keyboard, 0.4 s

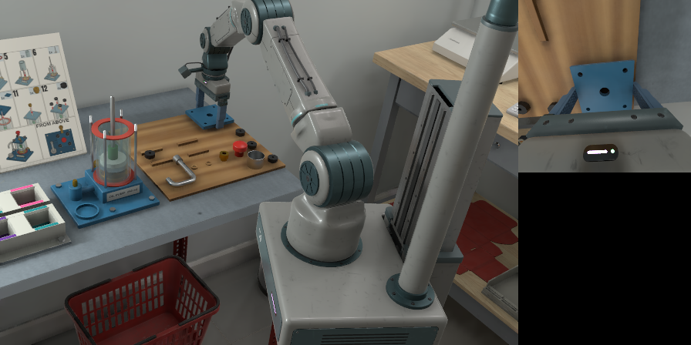R -38 874 1597, -1 100 0, -57 0 82, 99. Base. Camera 1750, 6 55 83, 99 -12 0

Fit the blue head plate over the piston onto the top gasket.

> r18 s1 x11
